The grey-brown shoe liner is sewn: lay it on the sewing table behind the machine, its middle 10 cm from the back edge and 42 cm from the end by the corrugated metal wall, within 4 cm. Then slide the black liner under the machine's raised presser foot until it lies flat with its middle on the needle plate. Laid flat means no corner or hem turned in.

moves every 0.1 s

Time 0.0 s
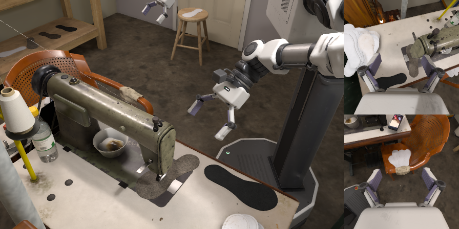C540 R481639589439563452435494576096e544532627 L525629396439569462443495582096e600553363

R501499500 L502499500
L503499500500500499500
L505499501501501497481
L506500504502504493500
L507503506504506490472
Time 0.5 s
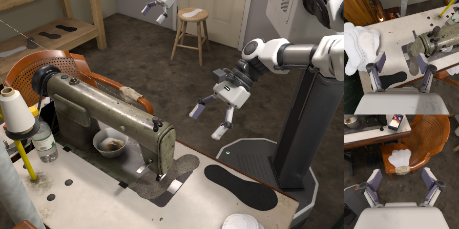C540 R481639589439563452435494576096e544532627 L526629397442572464444497583077e602555362

L506505509505509487500
L505506512506510487473
R501500501 L503506515507512488500
L502506517508513489473
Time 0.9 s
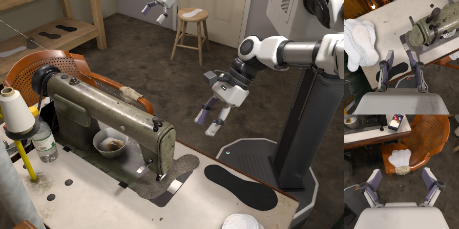C540 R481639589439563453435494576096e544532627 L527632401451584476455499589039e603554362

L502506518510515491500
L501506518510516493500
L500507519510516495500
L498507519510517497500
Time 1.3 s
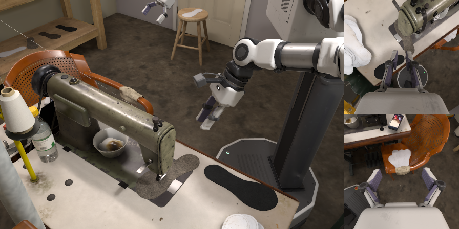C540 R481639589439563453435494576096e544532627 L527635408457590497474491596020e604555361

L497508519510517499500
L496508519510517501500
L497510517509516503500
L497511517509516505500
